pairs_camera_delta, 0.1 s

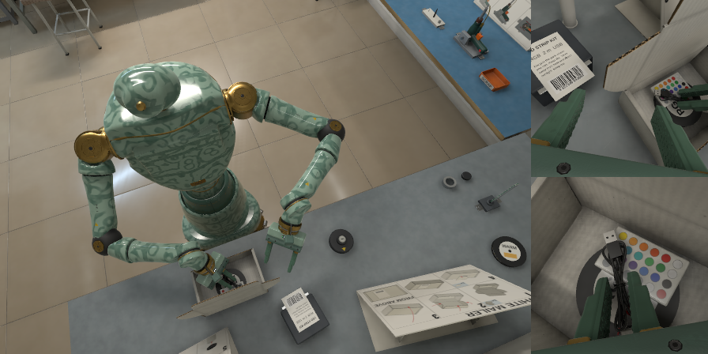R -123 369 1130, 56 60 57, -47 79 -38, 18. L 41 271 1012, -23 92 32, -93 -31 22, 68. Base. Camera 1206, -6 -46 -89

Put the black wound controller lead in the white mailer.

R: position x=-1 y=+0 z=+1 rotation rx=+0.0 ry=+0.0 rz=-0.1 grip=+22 | L: position x=+0 y=+0 z=+0 | base forward=+0 left=+0 turn_left=+0.0
